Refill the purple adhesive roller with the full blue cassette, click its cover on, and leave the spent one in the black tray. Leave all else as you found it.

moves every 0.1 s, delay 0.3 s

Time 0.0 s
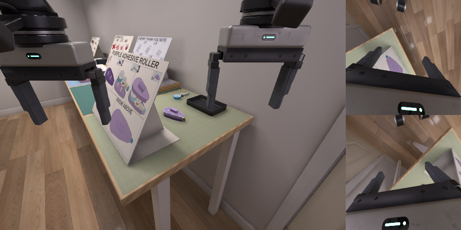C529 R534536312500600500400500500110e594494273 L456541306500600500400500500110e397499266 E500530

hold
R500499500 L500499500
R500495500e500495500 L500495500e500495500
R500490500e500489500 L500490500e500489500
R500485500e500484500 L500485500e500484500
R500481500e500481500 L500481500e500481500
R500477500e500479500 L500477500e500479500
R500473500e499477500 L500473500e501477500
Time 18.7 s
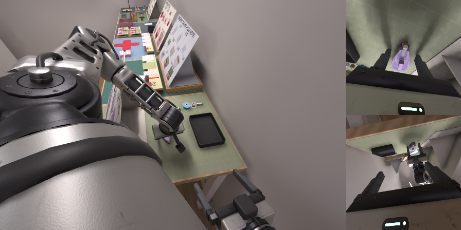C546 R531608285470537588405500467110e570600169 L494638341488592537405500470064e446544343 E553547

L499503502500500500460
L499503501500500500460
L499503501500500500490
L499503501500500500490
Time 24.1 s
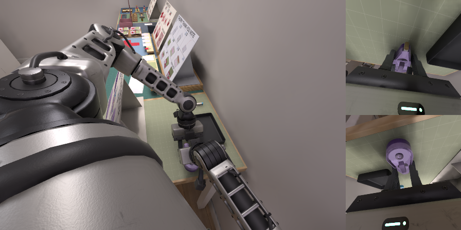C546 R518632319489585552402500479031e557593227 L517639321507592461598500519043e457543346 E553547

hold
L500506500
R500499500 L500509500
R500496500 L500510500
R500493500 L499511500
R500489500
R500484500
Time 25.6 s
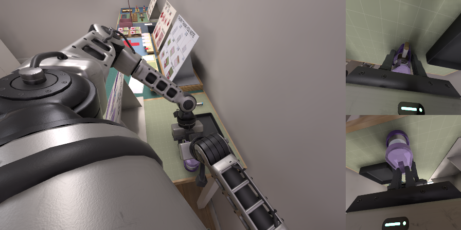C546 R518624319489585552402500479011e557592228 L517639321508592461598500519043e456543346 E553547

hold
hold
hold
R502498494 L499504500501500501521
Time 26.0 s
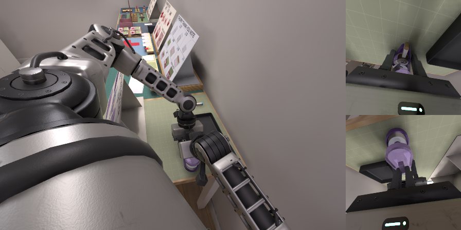C546 R517623319489585552402500479011e557591229 L517639321508592461598500519043e456543346 E553547

R505496488500501500500 Le504498501
R513494482504503501500
R521493480508506502500 L497503499500500500500
R534496486513511502500 L498500501
R544498494518515501500 L497496503
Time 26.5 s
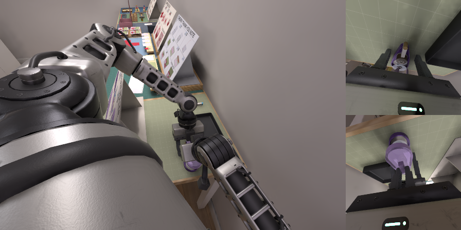C546 R519622315489584553402500480011e559592227 L517639321507592462598500519064e457543346 E553547

R549499497521517500500 L498490507505499501500
R550499498522517500500 L499486509511499502460
R550499498521517498500e499510461 L498489509519499504500
R547499497520516497500 L498493510524499505500e502496501
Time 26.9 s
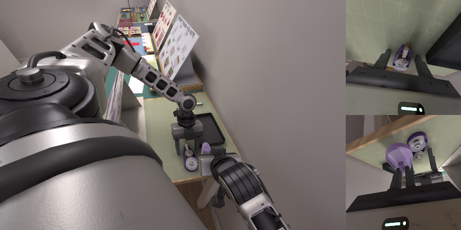C546 R535620310499571571400501497011e566598211 L516638322507592462598501519064e456542346 E553547

R535499497515512497500 L500495509521499504500
R522500498509507498500 L500498506515499503500
R511500499504504499500 L500499503508499501500
L500500501
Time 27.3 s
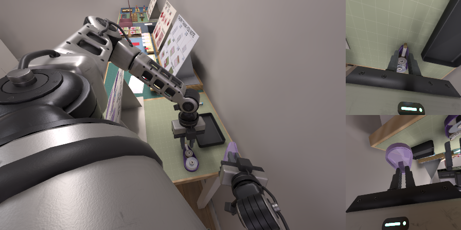C546 R555619309519547586402500521011e566603194 L516633326502599490598500520024e455539346 E553547

hold
hold
hold
hold
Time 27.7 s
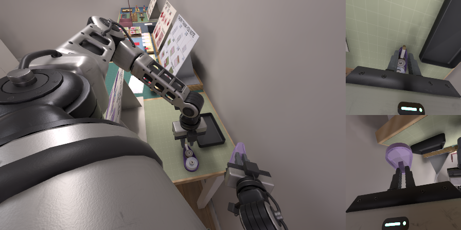C546 R559619309524541588403500526011e563604190 L516633327500600500598500521024e457539346 E553547

hold
L499501499500500501500
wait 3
L500501500
L500502500
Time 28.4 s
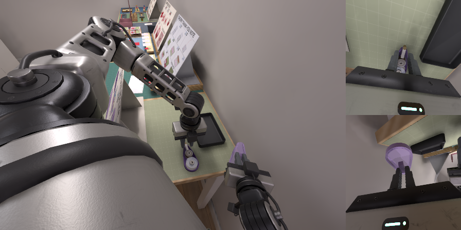C546 R559619309524541588403500526011e563604191 L516633327500600500598501521024e458539346 E553547

L500504500
L500506500501500499500
L500507500
L500507500
hold
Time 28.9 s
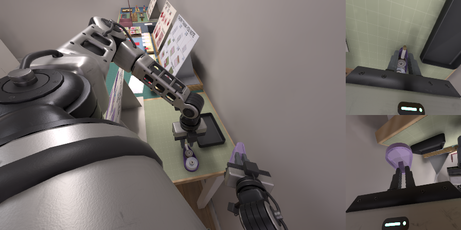C546 R559619309524541588403500526011e563604191 L516634327500600500598501521024e458540346 E553547

hold
hold
L500500500500500500476
hold
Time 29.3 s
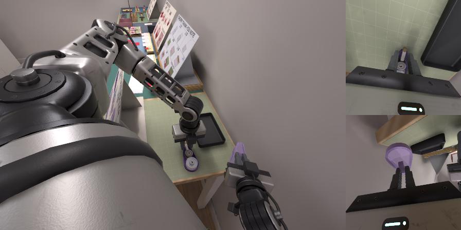C546 R559619309524541588403500526011e563604191 L516636327500600500598500521024e459541346 E553547

hold
hold
L500497500
L500493500
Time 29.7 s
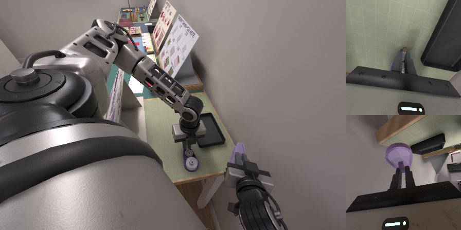C546 R559619309524541588403500526011e563604191 L516636327500600500598500521008e459541346 E553547

L500486500
L500479500
L503476504499499500500
L507478512499497500500
L514485523500493501500
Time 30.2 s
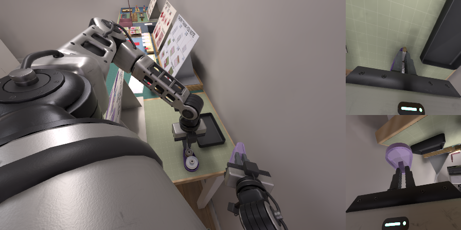C546 R559619309524541588403500526011e563604190 L516633327500600500598499521008e457540346 E553547

L521493535500490501500
L527497542500488500500
L528499545500487499500e524498503
L526502542501487500500
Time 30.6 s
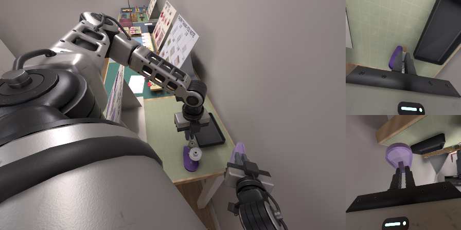C546 R559619309524541588403500526011e563604191 L519624332500600500596500526008e456537346 E553547

L522505537501489500500
L515509526501492500500
L508510514
L503507505
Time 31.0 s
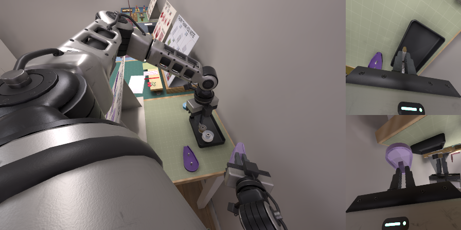C546 R559619309524541588403500526011e563604190 L530624350500600500590500544008e466537347 E553547

L501503501
L500501500
hold
hold
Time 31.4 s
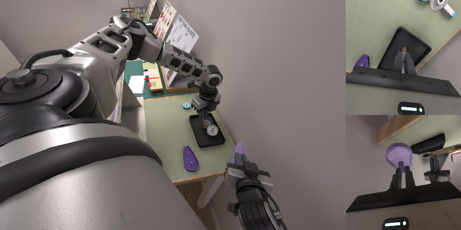C546 R559619309524541588403500526011e563604190 L535628357500600500586500550008e471539347 E553547

L500505500
L500512500499499500500
L500517500
L500518500
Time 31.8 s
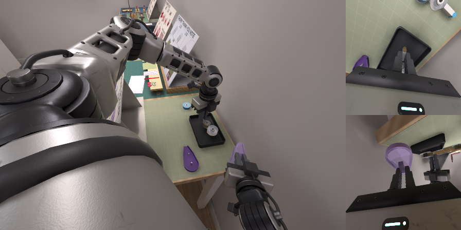C546 R559619309524541588403500526011e563604190 L535628357500600500587500550008e472539347 E553547

L500513500
L500508500
hold
L500501500500500500516
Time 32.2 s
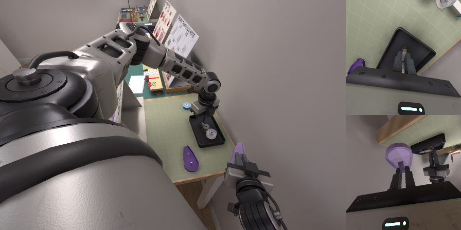C546 R559619309524541588403500526011e563604190 L535635357500600499586501551008e473542347 E553547

hold
hold
hold
hold
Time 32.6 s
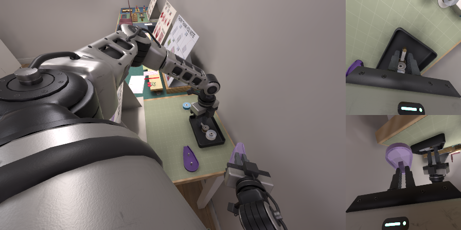C546 R559619309524541588403500526011e563604190 L535636358500600500586500551024e474543347 E553547

hold
L500496500
L500491500
L500483501e494489501
L500478503499497499500e495487502
L500480511498488498500
L501486520496479497500
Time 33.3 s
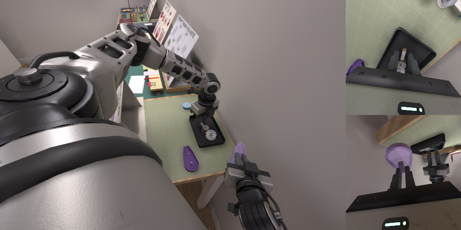C546 R559619309524541588403500526011e563604190 L535635357500600500586500551024e473543347 E553547

L502492531494469495500
L502498537494462493500
L503500541495459492500
L503501542496458491500e501506499
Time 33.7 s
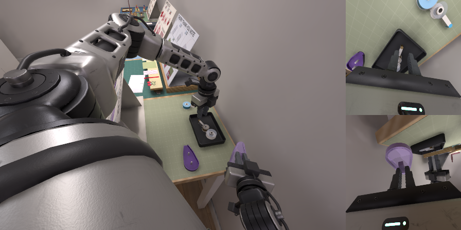C546 R559618309524541588403500526011e563604191 L535625362503600497576500564024e471538348 E553547

L503501542497459491500e502504498
L502502540499462491500
L502508532501470493500
L501514522501479495500
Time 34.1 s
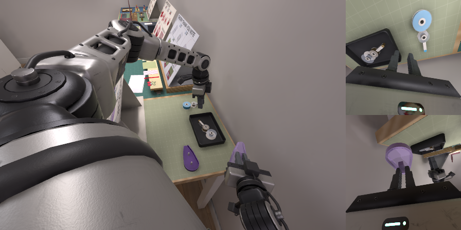C546 R559619309524541588403500526011e563604191 L536625379518598495527500596024e470542347 E553547

L501515511501490497500
L500512504501497499500
L500507501
hold
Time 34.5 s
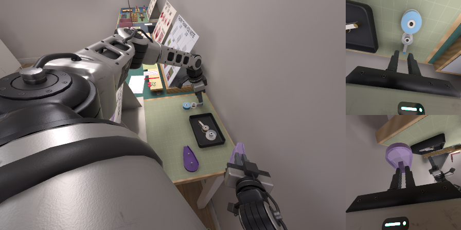C546 R559619309524541588403500526011e563604190 L537629393528596504482501598024e473546347 E553547

hold
hold
hold
hold
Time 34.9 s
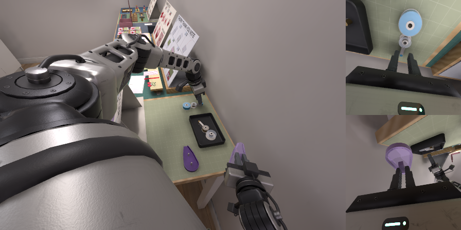C546 R559619309524541588403500526011e563604190 L537633394529596506479500598024e474548346 E553547

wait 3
L501502499
L501505498
L501507497
L500507498
L500507500
hold
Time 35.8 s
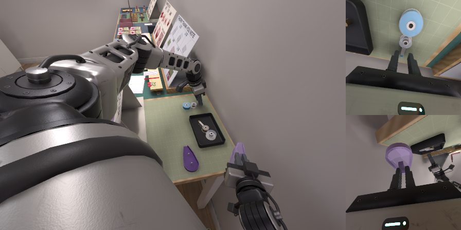C546 R559619309524541588403500526011e563604190 L537634393529596506479500598024e474549346 E553547

L500501500500501500476
hold
L500500500500500500500
hold
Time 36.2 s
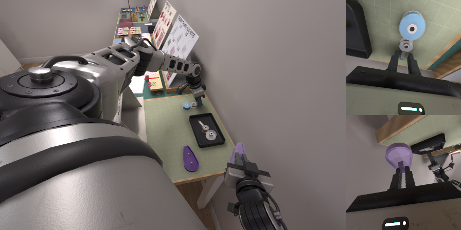C546 R559619309524541588403500526011e563604190 L537636393529596506479500598024e475550346 E553547

hold
L500496500
L500490500
L499482499500499500500
L499478496500497500500
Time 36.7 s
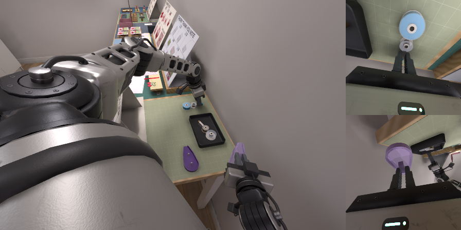C546 R559619309524541588403500526011e563604190 L537636393529596506480500598008e475550346 E553547

L497480488500492500500e482479503
L493485477499485500500
L489492467499478500500
L488497461499473500500
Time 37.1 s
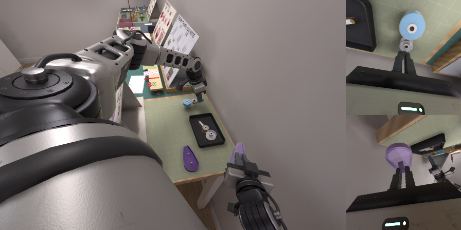C546 R559619309524541588403500526011e563604190 L537628392529595507476500597008e471546347 E553547

L487500457499470500500e477498497
L486500455499469500500e478505496
L485500454500468500500e486505497
L486500453500467500500e492505498
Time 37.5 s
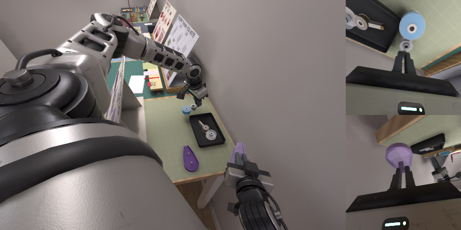C546 R559619309524541588403500526011e563604191 L532625377525596516445500584008e461538347 E553547

L485500452500466500500e499506499
L484500451500466500500e504504501
L484500451499466500500
L484501451499466500500
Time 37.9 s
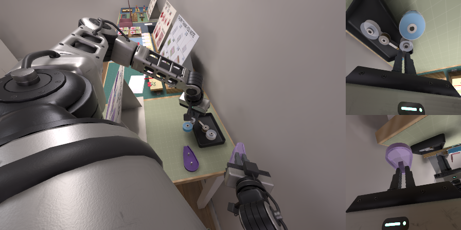C546 R559619309524541588403500526011e563604191 L526625357515596526413500549008e453540346 E553547

L486503454499469500500
L488507461500474501500
L491509473500481501500
L495509486499490500500
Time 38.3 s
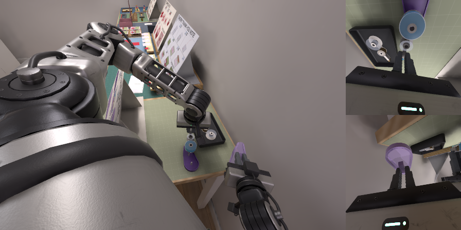C546 R559619309524541588403500526011e563604191 L519625336501596529400501502008e457542346 E553547

L498507495499496500500
L500503499
hold
hold
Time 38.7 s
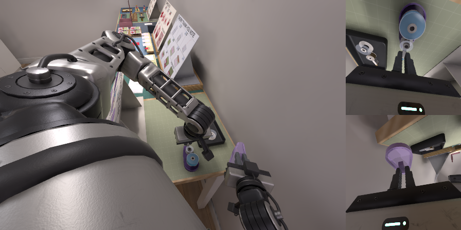C546 R559619309524541588403500526011e563604191 L516628327494596528402500479008e463547346 E553547

L500500500
L500501500
L499503500500501499500
L499505500501501499500
L499508501
L500511501
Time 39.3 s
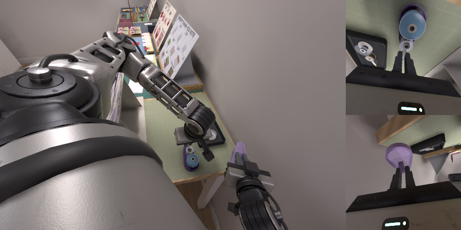C546 R559619309524541588403500526011e563604191 L516629326493596528402499479008e464547346 E553547

L500512500
L500510500e505501500
L500507500
L500504500
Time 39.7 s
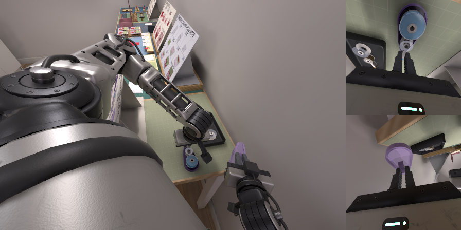C546 R559619309524541588403500526011e563604191 L516632327494595529402500479008e464549346 E553547

hold
hold
L500502500500500500516
hold
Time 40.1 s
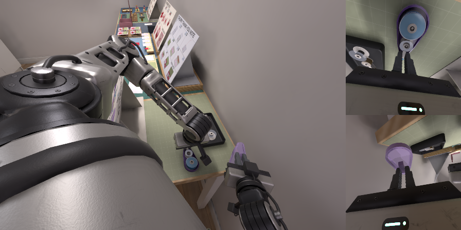C546 R559619309524541588403500526011e563604191 L516635327494595529402501479008e465550346 E553547

hold
hold
L500498500
L500494500
L500487501
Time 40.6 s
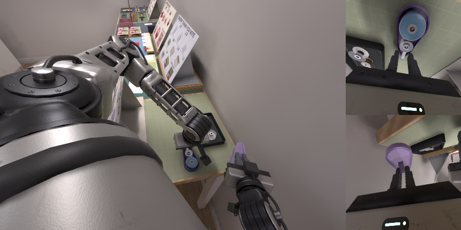C546 R559619309524541588403500526011e563604191 L516636327494595529402501479024e465550346 E553547

L500479502
R496500502499499500500 L499477509
R489500503496496501500 L499481521
R476500507491492502500 L499486534
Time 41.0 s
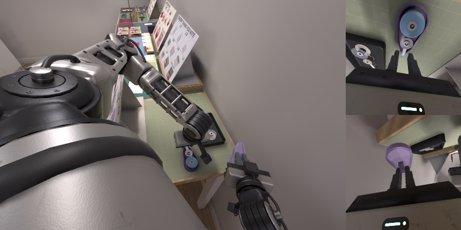C546 R559619309524541588403500526011e563604191 L516632327494595529402501479024e464549346 E553547

R462500511485488503500 L499491545
R451500513480485502500 L498494550
R447501513478483501500 L498495552
R446500512478482501500 L498494551e492491499
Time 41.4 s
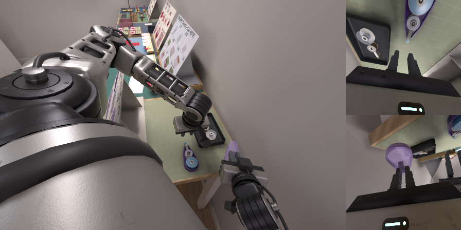C546 R552619311516550585402500518011e565603194 L515624338494595529402501479024e458544346 E553547

R448500511479483500500 L498494549
R456504509482485499500 L499495541
R468513507487489498500 L499497529
R482516504492494499500 L500498516
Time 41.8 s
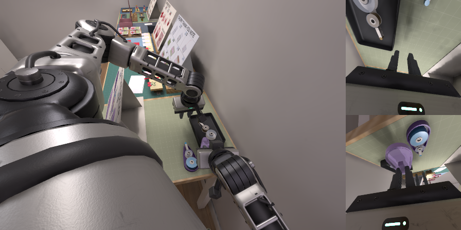C546 R529619316496574567400501493011e565597214 L514622360494596529402501479024e452540345 E553547

R493514501
R498510500
R501505500500500500500
hold
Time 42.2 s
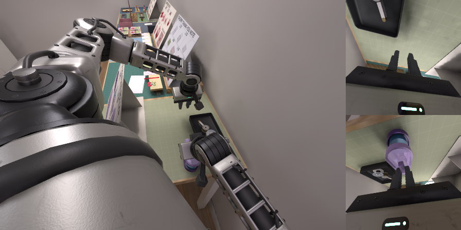C546 R518624319489585552402500479011e558592228 L514621370494596529402501479024e452539345 E553547

R501500500
hold
hold
R500501500
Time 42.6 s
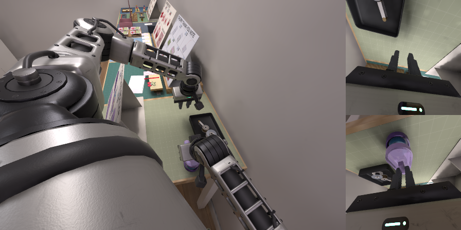C546 R518626319489585552402500479011e557592228 L514621370495595529402501479024e452539345 E553547

R500503500
R500505500
R499507500
R499510500
R500511500
R500509500
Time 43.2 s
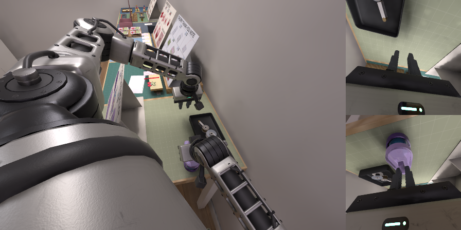C546 R518628319489585552402500479011e557592227 L514621370494595529402501479024e452539345 E553547

R500507500
R500506500
R500509500
R500510499
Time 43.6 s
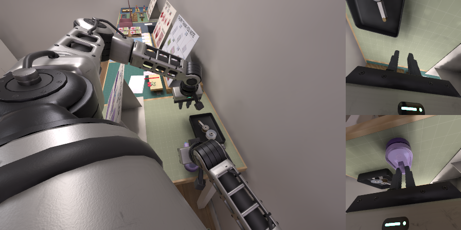C546 R517632319489585552402500479011e556593227 L514621370494595529402501479024e452539345 E553547

R501511499
hold
R501509499
R501505499
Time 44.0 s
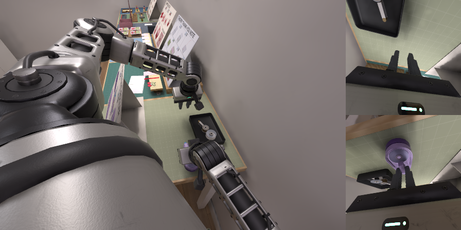C546 R517632319489584553402500479011e556593227 L514621370495595529402501479024e452540345 E553547

R501501499e503497503
R501498499
R500496499
R499494500
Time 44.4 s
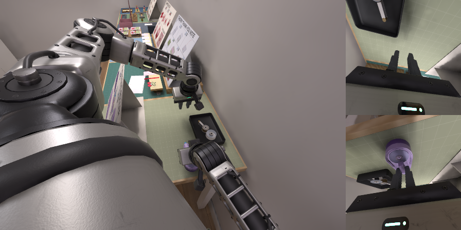C546 R517632319489584553402500479011e556594226 L514621370494595529402501479024e452539345 E553547

hold
hold
hold
R500501500
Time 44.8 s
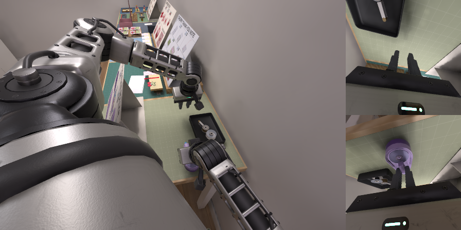C546 R517631319489585552402500479011e557592227 L514621370494595529402501479024e452539345 E553547

R500503500
R500504500
R500504500500500500519
R500503500
hold
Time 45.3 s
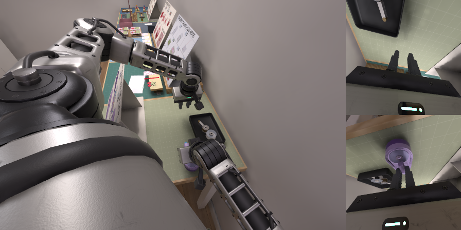C546 R517631319489585552402500479011e557593227 L514621370494595529402501479024e452539345 E553547

hold
R501499500
R501496498
R501490496
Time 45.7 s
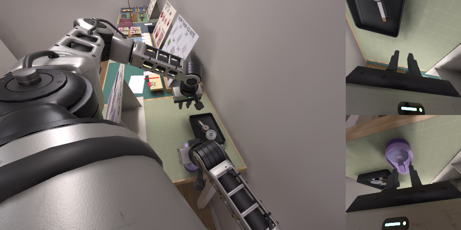C546 R517632319489585552402500479030e557593227 L514621370494595529402501479024e452539345 E553547

R501478495
R501466496
R500458500
R499455505
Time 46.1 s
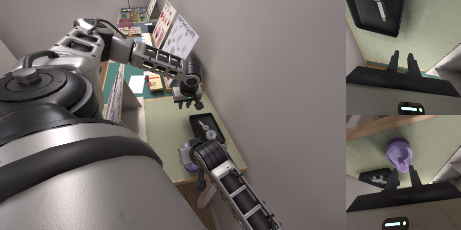C546 R518629318489585552402500479030e558593226 L514621370494595529402501479024e452539345 E553547

R498464506
R499477504
R500489502
hold
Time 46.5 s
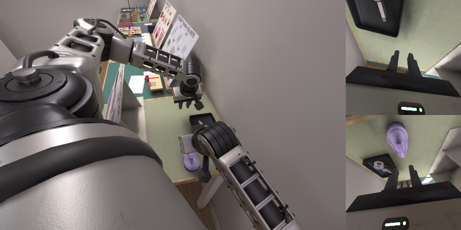C546 R518611318489585552402500479030e559589230 L514621370494595529402501479024e452539345 E553547

hold
hold
hold
hold
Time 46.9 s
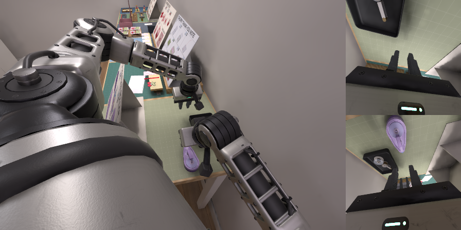C546 R518607319489585552402500479030e559587233 L514621370494595529402501479024e452539345 E553547

hold
hold
hold
hold
